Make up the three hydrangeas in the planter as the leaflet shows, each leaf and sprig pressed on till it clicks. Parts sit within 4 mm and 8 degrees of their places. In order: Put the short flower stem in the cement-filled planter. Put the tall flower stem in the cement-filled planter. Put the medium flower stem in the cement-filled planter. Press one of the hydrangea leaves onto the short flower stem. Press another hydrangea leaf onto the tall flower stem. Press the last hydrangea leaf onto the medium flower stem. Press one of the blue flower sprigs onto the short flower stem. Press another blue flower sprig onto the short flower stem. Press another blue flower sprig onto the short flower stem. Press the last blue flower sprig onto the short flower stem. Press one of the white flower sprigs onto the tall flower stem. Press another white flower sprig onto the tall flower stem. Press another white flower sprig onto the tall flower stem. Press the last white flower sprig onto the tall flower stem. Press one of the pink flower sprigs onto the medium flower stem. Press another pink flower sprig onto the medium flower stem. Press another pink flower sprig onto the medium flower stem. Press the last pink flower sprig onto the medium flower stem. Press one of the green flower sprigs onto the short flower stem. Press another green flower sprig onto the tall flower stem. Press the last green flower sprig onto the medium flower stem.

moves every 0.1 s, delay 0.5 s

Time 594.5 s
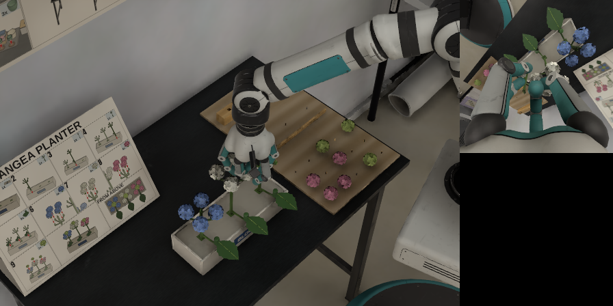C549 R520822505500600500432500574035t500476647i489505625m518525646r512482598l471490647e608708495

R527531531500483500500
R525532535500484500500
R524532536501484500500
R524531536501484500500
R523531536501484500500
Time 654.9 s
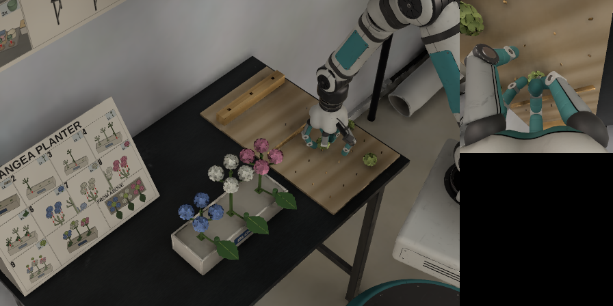C549 R570875575500600500414500551055t500443647i490504627m516522647r513482601l475492647e602724536

R485456485500503500500
R480464479500507500500
R476473475499512500500
R473480473499516500500
R469485470500517500500
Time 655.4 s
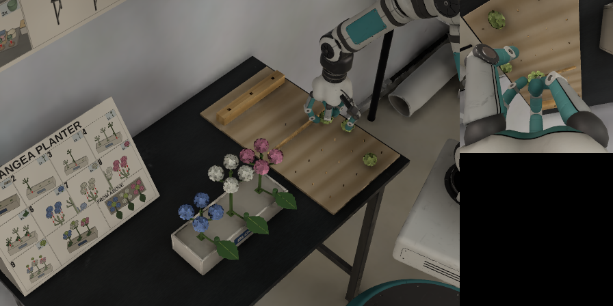C549 R569848574500600501414500551055t500443647i490504627m516522647r513482601l475492647e614711521

R465488466500516500500
R464488464499515501500
R464489463499515501500
R464489464499515501500
R464489464500515500500
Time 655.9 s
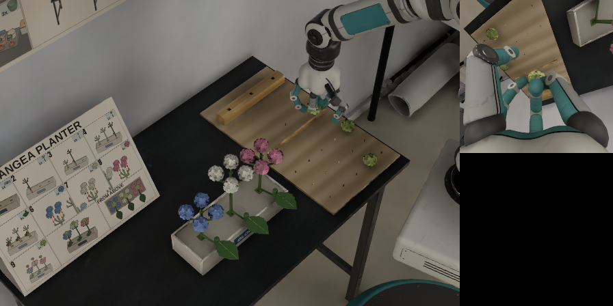C549 R557830563500600501424500565055t500443647i490504627m516522647r513482601l475492647e619707509

R465489464500515500500
R464489464499515501500
R464489464499515501500
R465489464499515501500
R465489464500515501500
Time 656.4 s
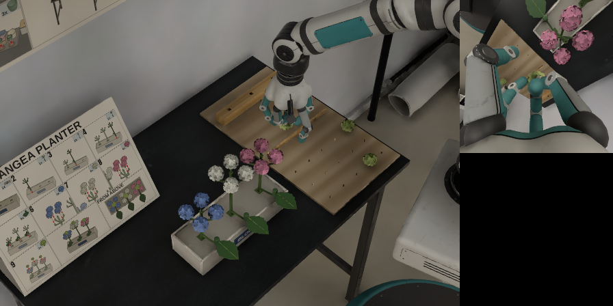C549 R535824543500600501448500585055t500443647i490504627m516522647r513482601l475492647e612707504

R465488464500515501500
R464489464499515501500
R465490466499516501500
R471493471500517500500
R477497476500517500500
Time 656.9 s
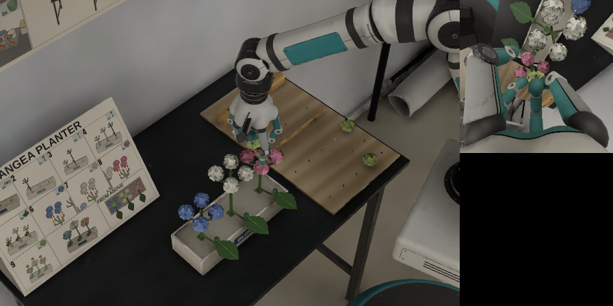C549 R517819525501600500471500596055t500443647i490504627m516522647r513482601l475492647e604710501

R480505479499512501500
R480513480499506501500
R484522484
R489528488500501501500
R495529494
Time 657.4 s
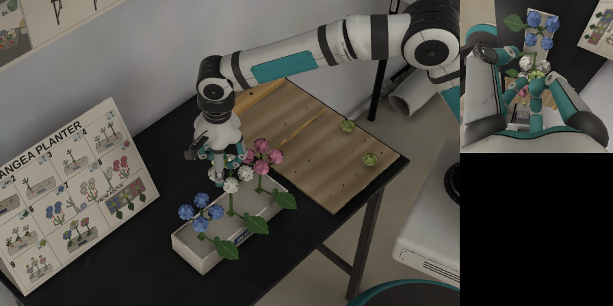C549 R498814507501600501500499600055t500443647i490504627m516522647r513482601l475492647e593716496

R499525498
R501514500
R502504500
hold
hold
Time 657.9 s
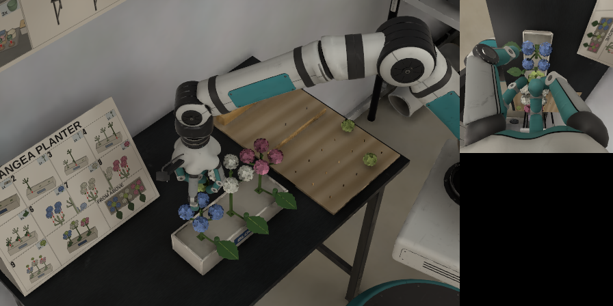C549 R487823498501600500512500599055t500443647i490504627m516522647r513482601l475492647e583723494

hold
hold
hold
R502498501
hold
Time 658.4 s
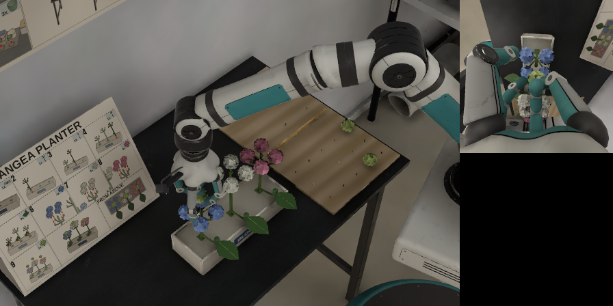C549 R487830497500600500512500599055t500443647i490504627m516522647r513482601l475492647e580725494

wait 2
R502508500
R503516500
R503519500
R502517500500499500500
R502513500
R502508500
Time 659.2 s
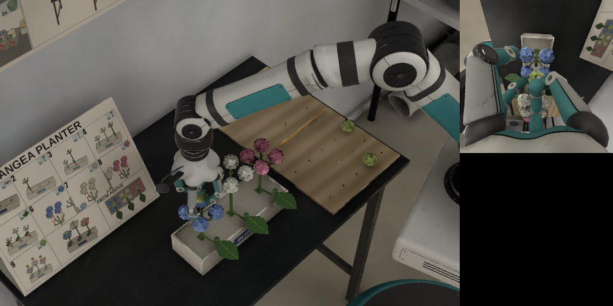C549 R487830497500600500512500599055t500443647i490504627m516522647r513482601l475492647e580725494

R501503500
hold
hold
hold
R501500502
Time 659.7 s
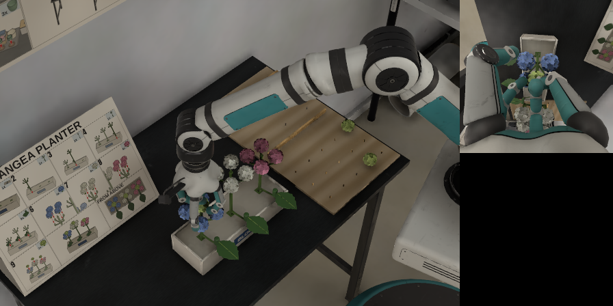C549 R487839497500600500512500599055t500443647i490504627m516522647r513482601l475492647e577727494

R500502504
R500503503500501500500
R500504501m500499500l502500499
R501508500m499499500
R502510501m499498500
R502510501
Rm498497500
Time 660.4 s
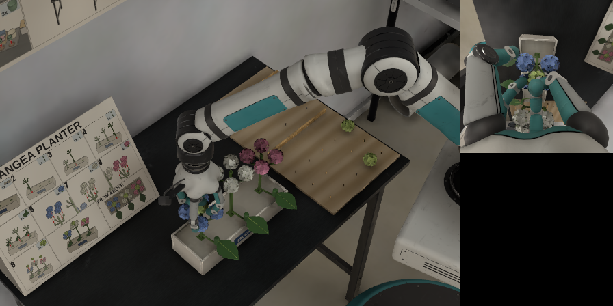C549 R487840498500600500512500599055t500443647i490504626m516522647r513482601l475492647e576728494

R503505500m498497499
R503502500
R502499501
R501497502
R500497503
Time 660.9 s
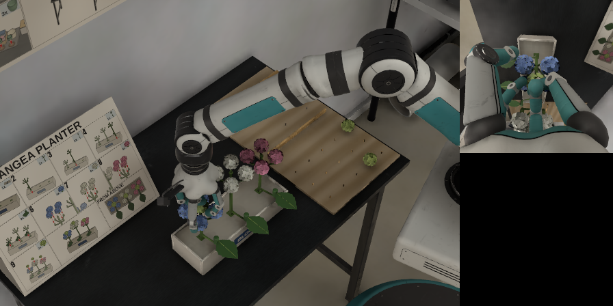C549 R487842498500600500512500599055t500443647i488504623m516522647r513481600l474492647e576729494

R500497503m499501499
Rm500502500l503501499
Rm500503500
Rm499503499
Rm498501499
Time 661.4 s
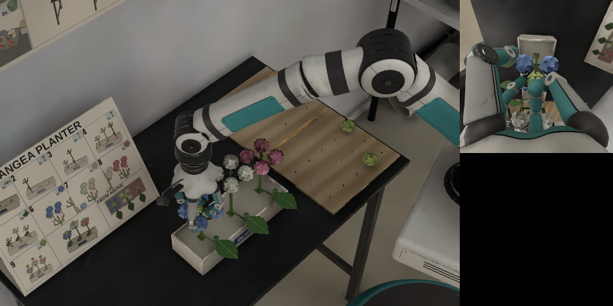C549 R486841498500600500512500599055t500443647i489504625m516521647r513481600l474491647e576729494

Rm501502499l497499500
Rm502501500
Rm503501501
Rm502500501l498500500
Rm501500500r499502502
hold
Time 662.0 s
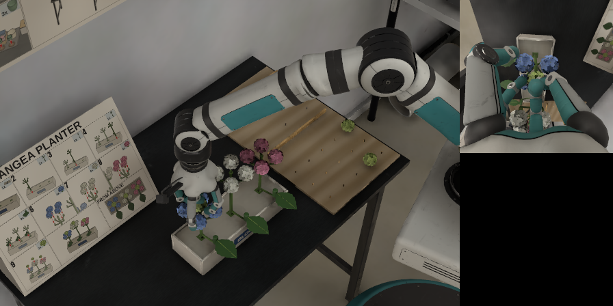C549 R486841498500600500512500599056t500443647i489504626m516524646r513482601l475491647e576729494

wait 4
R501487500
R502474500
R504459500
R510453500
R522455500500499500500
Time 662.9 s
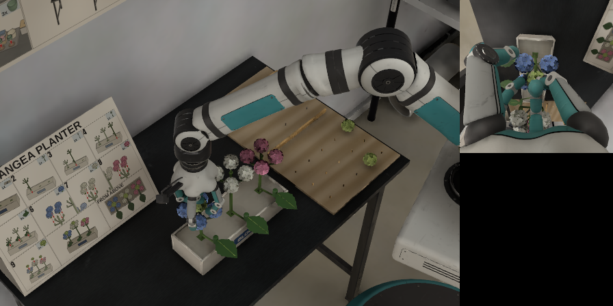C549 R486840498500600500512500599057t500443647i489504626m518525646r512482600l472490647e576729494

R535465499500497500500
R546482498499496499500
R552498498499494499500
R553509498500494499500
R553514499500495500500
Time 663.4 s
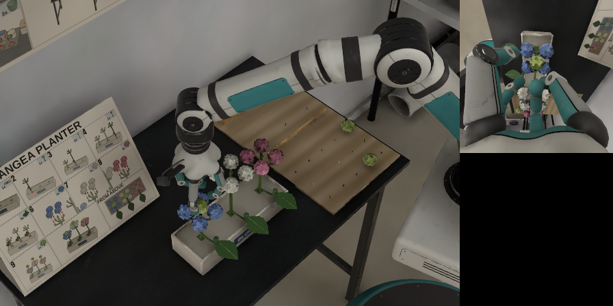C549 R490821498500600500512500599057t500443647i490504627m518525646r512483601l472490647e586720494

R553516501500496500500
R552517505500496499500
R551518510500495499500
R549519514500495500500
R547519519500495500500
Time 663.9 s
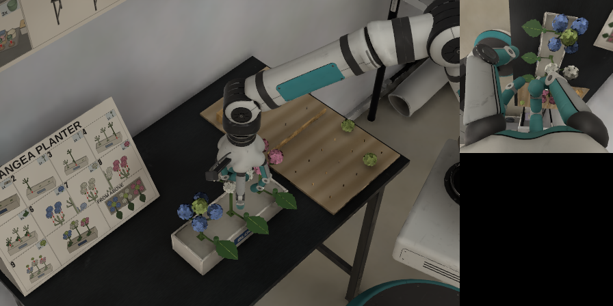C549 R514819497500600500503500600057t500443647i490504627m518525646r512483601l472490647e602710493

R544520524500495499500
R541521528500495499500
R538522532500495500500
R535522536500495500500
R533522538501495500500
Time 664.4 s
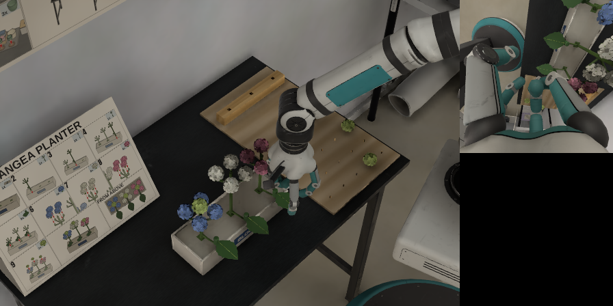C549 R543831502500600500494500600057t500443647i490504627m518525646r512483601l472490647e622704493

R532522538501495500500l499500499
R531521539501495499500
R531521539501495499500
R531522540501495500500
R532522540501495500500
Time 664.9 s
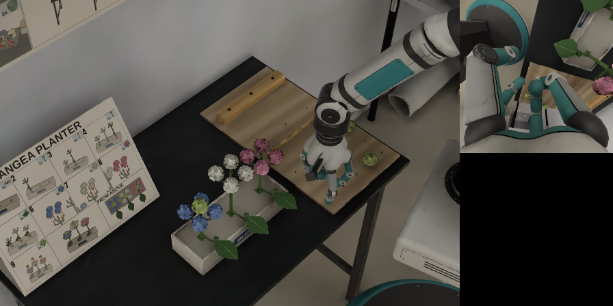C549 R561841517500600499485501599057t500443647i490504627m518525646r512483601l472490647e626703495

R531522539501495500500
R531522539501496500500
R531522540501496499500
R530521539501495499500
R528521536501496500500
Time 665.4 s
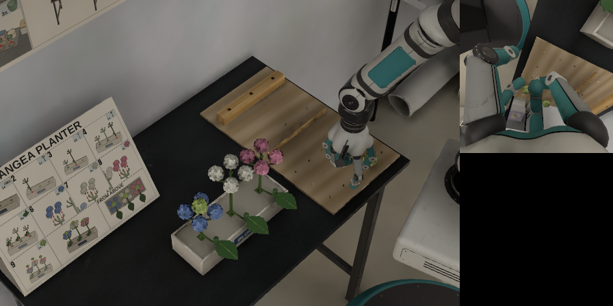C549 R578853537500600499476501597057t500443647i490504627m518525646r512483601l471490646e623705503

R520520526501497500500
R512518515
R505511507501499499500
hold
hold
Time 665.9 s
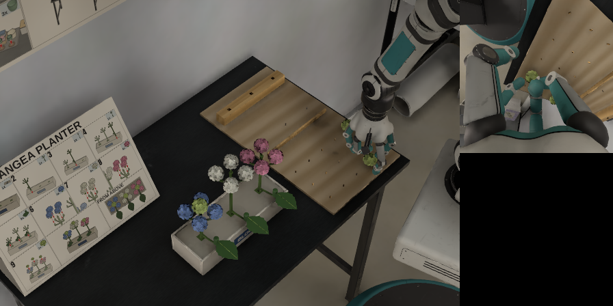C549 R595865557500600499468501595057t500443647i490504627m518525646r512483601l471490646e619710520

hold
hold
hold
R500500500
hold
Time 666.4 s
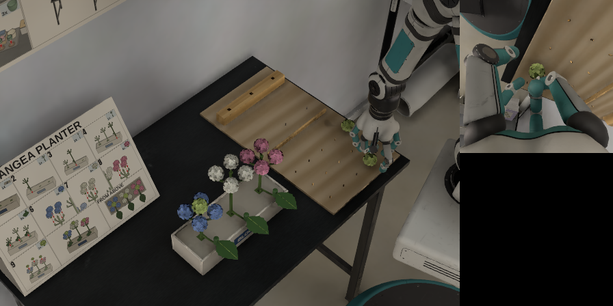C549 R599871563500600500466500594057t500443647i490504627m518525646r512483601l471490646e618714530

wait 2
R501508500
R501516500
R501519500
R500516500
R501509499
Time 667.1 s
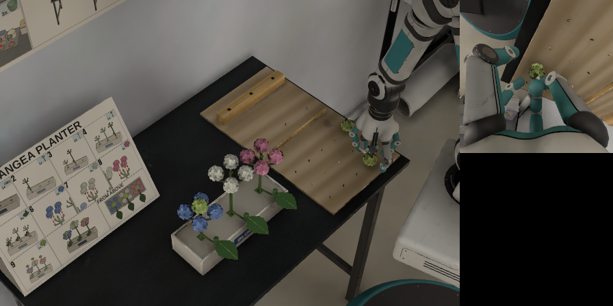C549 R599872563500600500466500594057t500443647i490504627m518525646r512483601l471490646e617714530

R501502499
hold
hold
hold
Rm498498500l503501500
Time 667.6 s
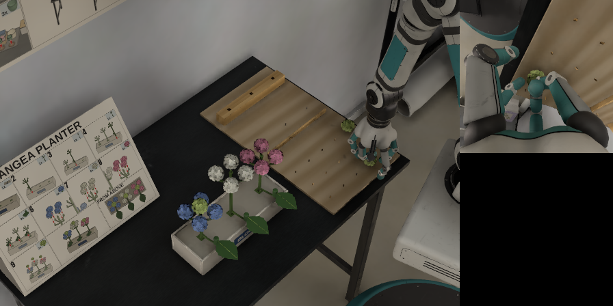C549 R599880563501600500466501594057t500443647i490504627m518525646r512483601l471490646e613719537

hold
Rm498498500
Rm498498500l503501500
hold
Rm499498500l503501500
Rm498497500l503502501
hold
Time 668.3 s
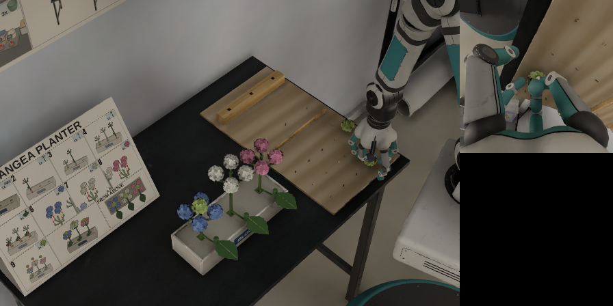C549 R599880563500600500466500594055t500443647i490504627m517523647r512483601l473491646e614719537

Rm497497499l502503500
Rm496496498l505503498
Rm496497498l506504497
Rm496498498
R501498500
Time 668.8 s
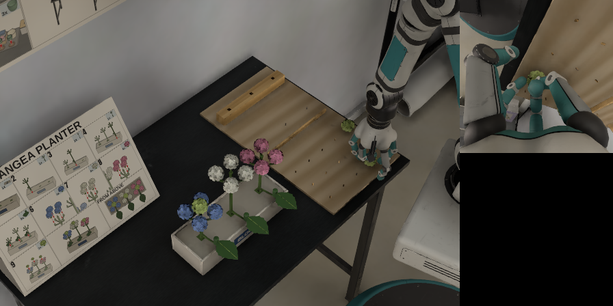C549 R599879563500600500466500594055t500443647i490504627m516522647r512483601l474491648e614719537

R501488500
R499477498
R493471492500497501500
R485471486500494501500
R477472478500490500500
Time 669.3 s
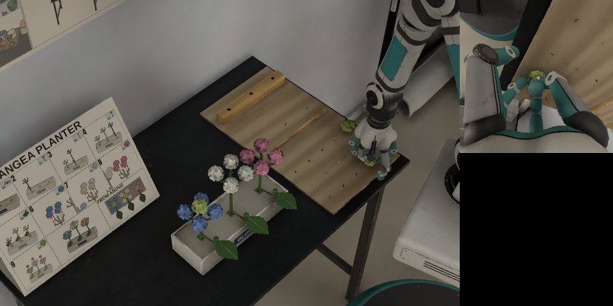C549 R599879563500600500466500594055t500443647i490504627m516522647r512483601l475492647e614719537

R470473472500487500500
R467473469500486500500
R467472468499486500500
R467472468499487500500
R466472468499487501500
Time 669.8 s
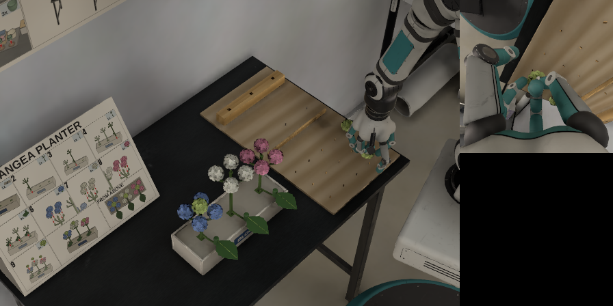C549 R595867559500600500460500592055t500443647i490504627m516523647r512483601l475492647e617712526

R466473469499486501500
R466473469499486500500
R466472469499486500500
R466472470499485501500
R464473472499484501500
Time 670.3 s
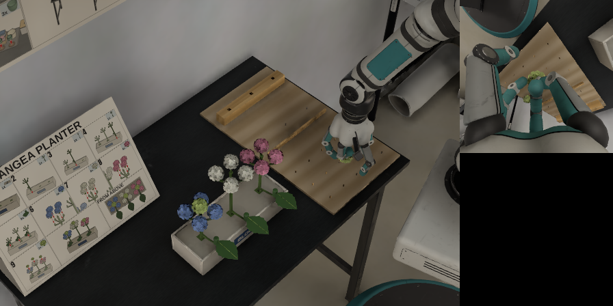C549 R577852542500600501439500579055t500443647i490504627m516523647r512483601l475492647e620706508

R462473475499484500500
R459474479499485500500
R457474483499486500500
R456475487499487501500
R454476490499488501500
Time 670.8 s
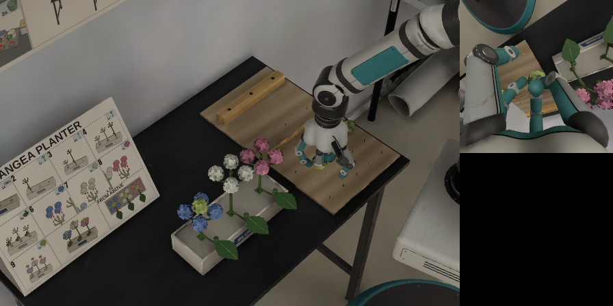C549 R558838526500600501420499560055t500443647i490504627m516523647r512483601l475492647e625704498

R453477494500487501500
R453478497500487500500
R456479498500487500500
R460481498499488501500
R472490498500492501500
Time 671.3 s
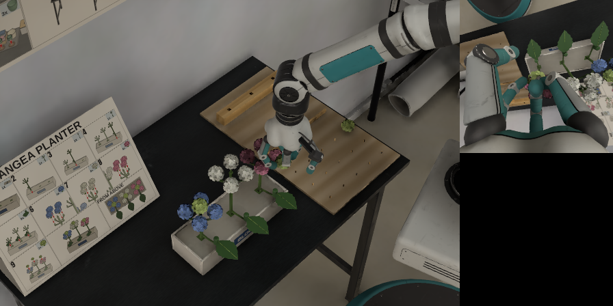C549 R535824517500600500407500537055t500443647i490504627m516523647r512483601l475492647e618705497

R485499499500496501500
R495501500500498501500
hold
hold
hold
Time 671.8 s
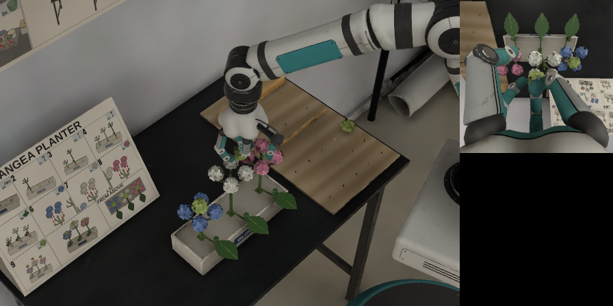C549 R511814515500600500401500515055t500443647i490504627m516523647r512483601l475492647e604710498

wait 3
R502499501
hold
hold
R502499500
hold
R501503499
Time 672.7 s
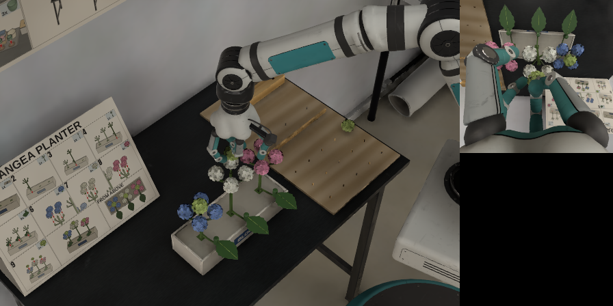C549 R508814515500600500401500512055t500443647i490504627m516523647r512483601l475492647e601711498

R500511496
R500517495
R500519497
R501516499
R501511500
R502506500
hold
R502500501
